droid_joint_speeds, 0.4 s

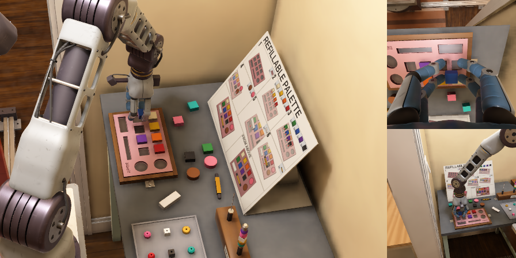R joints -57 43 101 7 38 -37, 567 483 66, -8 1 -100, 1 100 1, 21, tips 18 -19 147, 18 19 146, -18 20 147, -18 -21 148. Torso joints 416. Base. Camera 373 -773 1401, 19 65 -74, 98 -21 6

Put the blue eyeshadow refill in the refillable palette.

[0.05, -0.01, 0.16, 0.15, -0.09, -0.20, 0.83, 0.000, 0.000, 0.000, 0.000, 0.000, 0.000, 0.000, -0.003, 0.000, 0.000, 0.006, -0.001, 0.000, 0.000, 0.000, 0.000]
